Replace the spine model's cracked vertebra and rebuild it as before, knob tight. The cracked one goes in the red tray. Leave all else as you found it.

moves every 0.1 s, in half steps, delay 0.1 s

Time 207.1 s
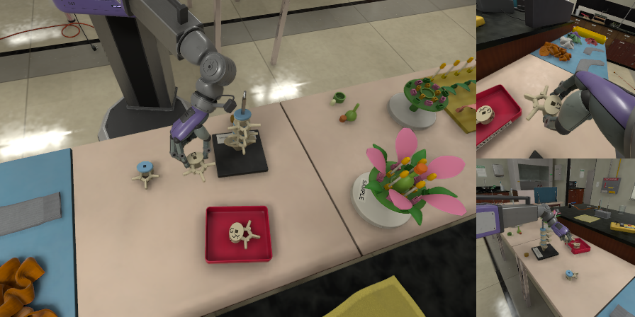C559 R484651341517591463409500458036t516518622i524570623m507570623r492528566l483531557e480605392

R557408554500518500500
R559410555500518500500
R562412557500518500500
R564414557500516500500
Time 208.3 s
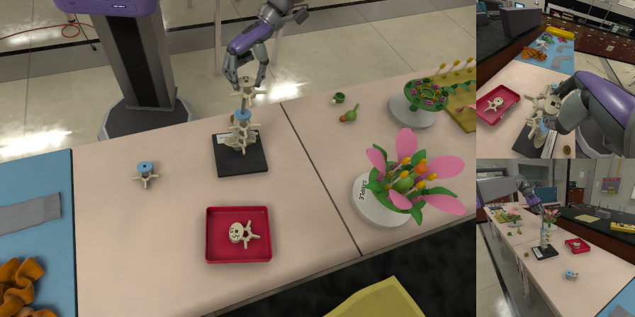C559 R514617373507591460402500483036t516518622i524570623m507570623r492528565l483531556e515574414

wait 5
R498498499
hold
hold
hold
R496502500500498500500
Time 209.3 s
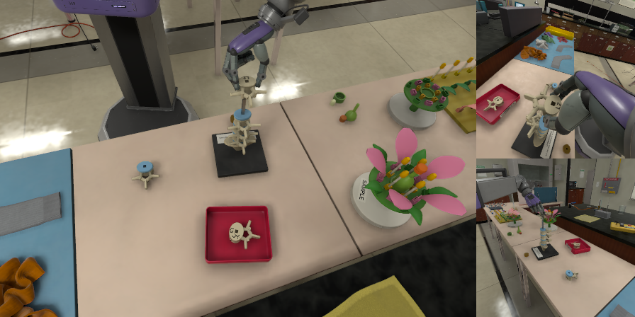C559 R514617373507591460402500483036t516518622i524570623m507570623r492528565l483531556e515574414

R492508499502498501500
R492516499
R496524500
R497542501
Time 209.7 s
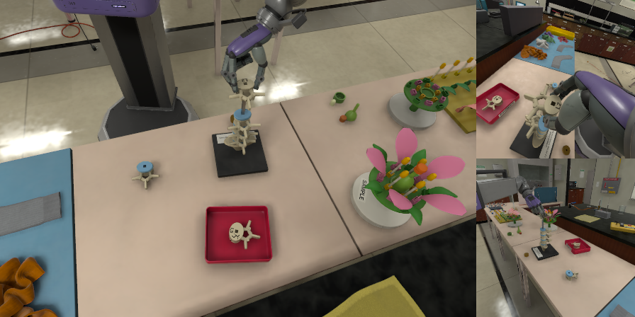C559 R513619373507592461402499482036t516518622i524570623m507570623r492528565l483531556e514576414

R499562502
R497578501
R497578501t500518496i500492498m499490497
R497562501
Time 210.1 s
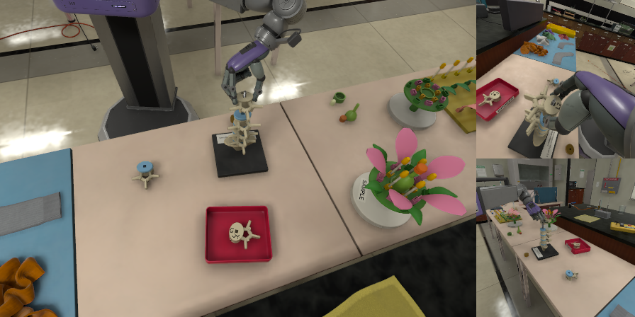C559 R513631373507592460402499482036t516518622i524569623m507569623r492528565l483531556e514585414

R497542501
R497520501
hold
hold
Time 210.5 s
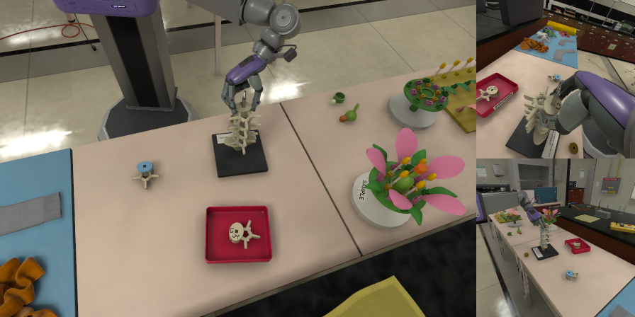C559 R513639373507592461402499482036t516518622i525569623m506569623r492528565l483531556e514593414

hold
Rt500509499i499496500m500495499r500500499
Rt501500500i499500500m500499500r499500500l499500500
Rt500499500i500501500m500501500r499500500l499500500
Rr500500499l501500500
Rt499500500i501501500m500501500r501500500l501500500
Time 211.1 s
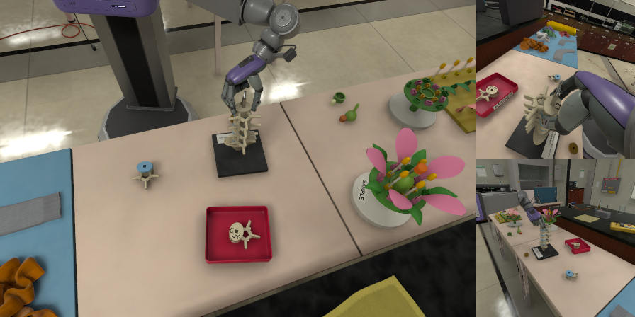C559 R513639373507592461402499482040t516516622i524570623m506570623r492528565l482531556e514593414

Rt500499500i500501500m500502500
Rt500496500i500505500m500506500r500500501l500500501
Rt499493500i500510500m500512500r499501505l500500506
Rt499491500i499513500m500513500l500499507
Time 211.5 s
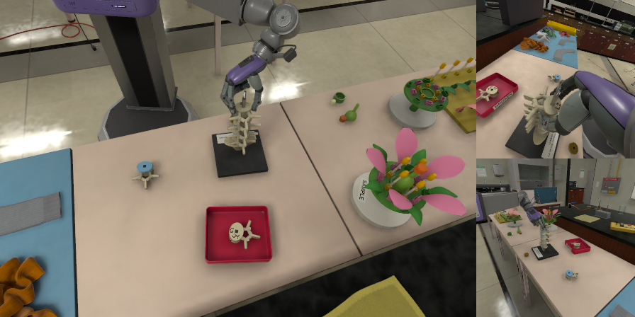C559 R513639373507592461402499482045t516513622i525574623m506574623r492528566l483531557e514593414

Rt499493500i499512500m500511500l499501507
Rt500497500r499502506l500501505
Rt500501500
R497492507r500502504l500500505
